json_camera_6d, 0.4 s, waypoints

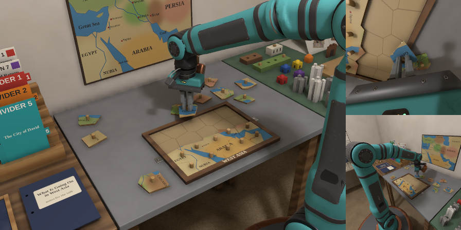R 49 -29 1202, 6 83 55, -92 -16 35, 10. Camera 702, -6 -83 -55
{"arm": {"position": [0.049, -0.029, 1.202], "rotation": [-0.380, 0.534, -0.755, -0.923, -0.164, 0.348], "gripper": 0.010}}

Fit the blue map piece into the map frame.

{"arm": {"position": [-0.005, 0.044, 1.107], "rotation": [0.032, 0.548, -0.836, -0.998, 0.063, 0.003], "gripper": 0.000}}
